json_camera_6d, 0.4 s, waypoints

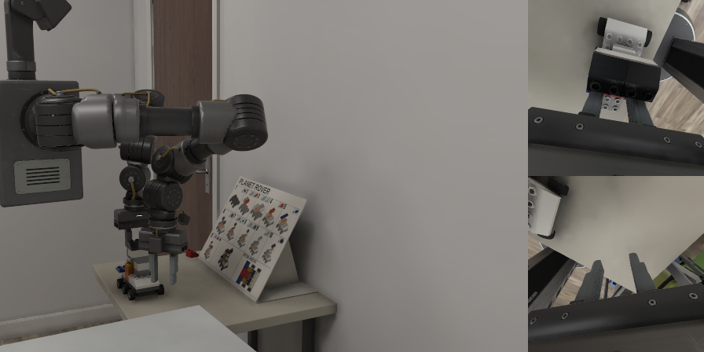R -247 252 1395, -2 99 16, 97 6 -25, 39. L -348 208 1552, -1 99 16, -86 7 -51, 31. Base. Camera 571, 1 -99 -16
{"right": {"position": [-0.247, 0.252, 1.395], "rotation": [0.261, -0.151, 0.953, 0.965, 0.060, -0.255], "gripper": 0.039}, "left": {"position": [-0.348, 0.208, 1.552], "rotation": [0.515, 0.144, -0.845, -0.857, 0.072, -0.510], "gripper": 0.031}, "base": [0.000, 0.000, 0.000]}

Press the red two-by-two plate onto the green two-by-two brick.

{"right": {"position": [-0.247, 0.251, 1.395], "rotation": [0.261, -0.150, 0.954, 0.965, 0.061, -0.255], "gripper": 0.039}, "left": {"position": [-0.348, 0.208, 1.553], "rotation": [0.515, 0.144, -0.845, -0.857, 0.073, -0.510], "gripper": 0.046}, "base": [0.000, 0.000, 0.000]}
